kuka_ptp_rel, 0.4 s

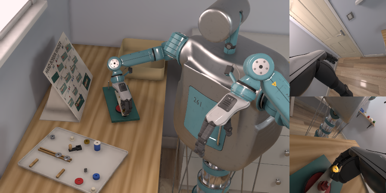R joints -49 37 47 103 94 -88 -105, 128 -476 53, 0 0 -100, 26 97 0, 21, tips 15 27 124, 24 63 126, 7 63 126. L joints 107 55 -51 116 84 -111 54, 426 267 504, 0 0 -100, -100 0 0, 96, tips 15 12 123, 21 -106 124, 4 -106 125. Torso joints 342. Base. Camera 1133 766 1188, -56 -62 -55, -76 65 5

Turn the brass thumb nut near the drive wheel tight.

R: PTP_REL {A1 -0.06, A2 -0.40, A3 0.22, A4 0.16, A5 -0.06, A6 0.34, A7 0.66}
R: GRIP(1.8)
R: SET_thumb({thumb_x 2.1, thumb_y 20.2, thumb_z -6.5})
R: SET_index({index_x -1.8, index_y -8.3, index_z -3.7})
R: SET_middle({middle_x -1.1, middle_y -8.9, middle_z -4.6})
L: PTP_REL {A1 -0.05, A2 0.09, A3 0.02, A4 -0.01, A5 0.00, A6 0.06, A7 -0.08}
